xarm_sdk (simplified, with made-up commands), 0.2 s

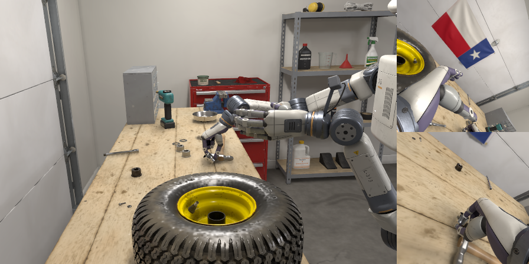R 694 -141 34, -1 5 -100, 100 9 0, 2, tips 15 33 124, 16 55 124, 7 44 65, -10 42 58, -22 41 53. L 535 242 312, 59 -81 5, -81 -59 7, 96, tips 15 12 123, 21 -106 124, 4 -106 125, -13 -107 122, -28 -104 102. Base. Camera 564 1111 511, 14 -95 -29, -99 -14 -2
right.set_servo_cartesian([694.4, -141.4, 34.0, -179.9, -3.1, 95.0])
right.set_gripper_position(17)
right.move_thumb(15.1, 32.9, 123.5)
right.move_index(16.3, 55.5, 124.2)
right.move_middle(6.6, 44.2, 65.0)
right.move_ring(-10.2, 41.8, 57.9)
right.move_little(-21.8, 41.3, 52.6)
left.set_servo_cartesian([535.2, 241.5, 312.0, 58.8, -85.0, 67.3])
left.set_gripper_position(850)
left.move_thumb(15.0, 12.0, 123.1)
left.move_index(21.1, -105.7, 124.2)
left.move_middle(4.0, -106.2, 125.3)
left.move_ring(-12.6, -106.9, 121.5)
left.move_little(-28.2, -104.4, 102.2)
base.move(0.0, 0.0, 0.0)

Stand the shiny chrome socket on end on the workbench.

right.set_servo_cartesian([692.3, -134.3, 33.0, -179.9, -3.1, 95.4])
right.set_gripper_position(0)
right.move_thumb(15.6, 35.3, 123.0)
right.move_index(16.0, 54.1, 123.2)
right.move_middle(6.6, 44.3, 64.7)
right.move_ring(-10.3, 41.9, 57.7)
right.move_little(-21.5, 41.5, 52.4)
left.set_servo_cartesian([535.6, 241.5, 311.8, 59.0, -85.0, 67.1])
